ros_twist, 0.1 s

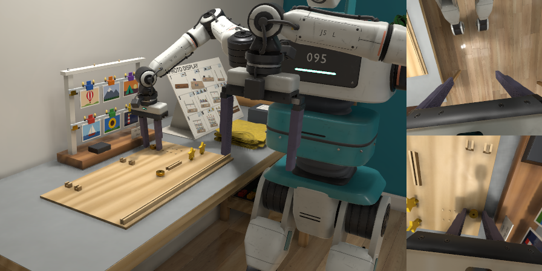R -12 -618 23, -14 0 -99, 2 -100 0, 46. L 440 -5 262, 0 0 -100, 0 100 0, 128. Base. Camera 1202 332 574, -81 -49 -31, -53 85 3

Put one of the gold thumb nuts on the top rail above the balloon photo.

right_twist: {linear: {x: 0.005, y: 0.007, z: -0.004}, angular: {x: 0.00, y: 0.00, z: 0.00}}
right_gripper: {position: 0.006}
left_twist: {linear: {x: 0.000, y: 0.000, z: 0.000}, angular: {x: 0.00, y: 0.00, z: 0.00}}
left_gripper: {position: 0.128}
cmd_vel: {linear: {x: 0.000, y: 0.000}, angular: {z: 0.00}}
